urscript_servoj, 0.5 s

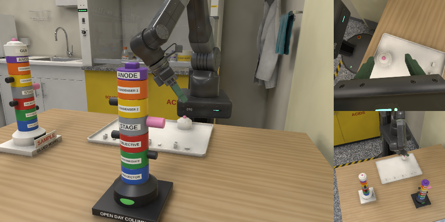R joints 23 38 92 28 76 -141, 421 -105 134, -14 56 -81, 97 25 0, 71. Torso joints 480. Base. Camera 1275 -80 331, -95 -8 -28, -9 100 1
servoj([0.4033, 0.6654, 1.6002, 0.4967, 1.3186, -2.4666])
rq_move(90)
set_torso([0.480])
set_base([0.000, 0.000, 0.0000])

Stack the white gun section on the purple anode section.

servoj([0.3649, 0.7793, 1.6645, 0.4457, 1.1943, -2.6405])
set_base([0.000, 0.000, 0.0001])
